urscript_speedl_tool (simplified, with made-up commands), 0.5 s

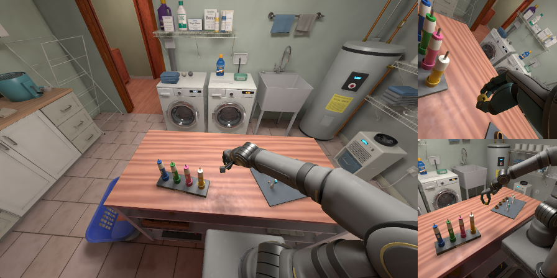R 83 516 378, 1 100 0, -25 0 97, 16, tips 13 24 105, 20 52 106, 5 54 106. Base. Camera 724, 0 68 73, 100 0 0

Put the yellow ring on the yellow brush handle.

speedl(in_tool([0.173, 0.040, -0.009, 0.01, -0.01, -0.02]), a=5)
rq_move(252)
set_thumb([0.000, 0.000, 0.000])
set_index([0.000, 0.000, 0.000])
set_middle([0.000, 0.000, 0.000])
set_base([0.000, 0.000, 0.000])
